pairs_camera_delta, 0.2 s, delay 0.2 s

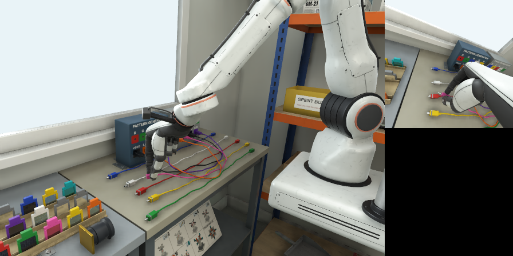R -121 130 760, -21 95 23, -44 -31 84, 0, tips 22 52 176, 23 79 178, 9 64 89, -15 61 79, -31 60 72. Base. Camera 427, 6 -95 -30

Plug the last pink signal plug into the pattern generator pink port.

position x=+22 y=-24 z=+40 rotation rx=-1.3 ry=+16.1 rz=+5.2 grip=+1 thumb thumb_x=+3 thumb_y=+24 thumb_z=-9 index index_x=+4 index_y=-24 index_z=-10 middle middle_x=+0 middle_y=-1 middle_z=+0 ring ring_x=+0 ring_y=+1 ring_z=+0 little little_x=+1 little_y=+0 little_z=+0
